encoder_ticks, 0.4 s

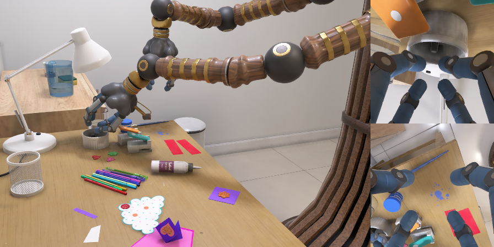R joints 69 70 -84 105 70 -99 -78, 643 -438 167, 3 -1 -100, -35 94 -2, 74, tips 0 -47 178, 47 0 179, -1 47 178, -46 1 179. L joints -15 62 -61 41 34 -45 -9, 912 -306 82, 57 -38 -73, -20 80 -57, 31, tips 0 26 179, 26 0 179, 0 -25 178, -26 0 179. Torso joints 313. Camera 1097 954 547, -35 -87 -35, -93 37 3
2839,2846,1088,3247,2849,919,1164,74,0,-47,178,47,0,179,-1,47,178,-46,1,179,1875,2755,1350,2516,2439,1537,1943,31,0,26,179,26,0,179,0,-25,178,-26,0,179,313

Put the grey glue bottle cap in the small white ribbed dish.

2838,2846,1088,3247,2849,919,1165,74,0,-47,178,47,0,179,0,47,178,-47,1,179,1988,2722,1311,2762,2394,1404,2017,31,0,26,179,26,0,179,0,-25,178,-26,0,179,313
